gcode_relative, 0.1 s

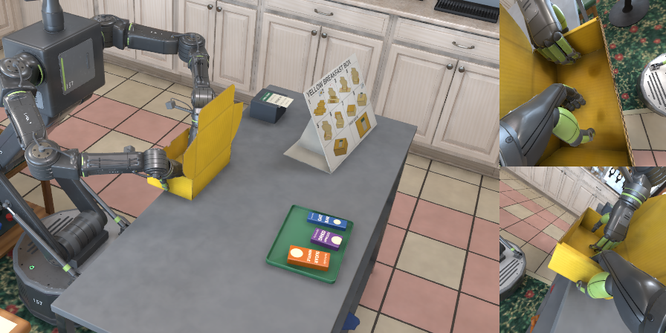R 507 -113 842, -12 9 -99, 3 100 8, 8, tips 15 44 123, 21 66 124, 4 69 124, -12 66 121, -27 69 109. L 508 59 849, -15 35 -93, -35 86 38, 52, tips 15 -13 124, 21 -80 125, 4 -80 125, -12 -81 122, -28 -83 110. Base. Camera 1254 -1318 1946, -30 76 -58, 90 42 8

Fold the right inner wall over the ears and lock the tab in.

T1 G91 G1 X0.4 Y0.2 Z-3.6 A-0.6 B1.3 C0.1 S0.0
T1 M100 (thumb) 0.9 2.1 -0.8
T1 M100 (ring) -1.0 0.4 0.1
T2 G91 G1 X0.0 Y0.5 Z0.0 A0.0 B0.0 C0.0 S62.5
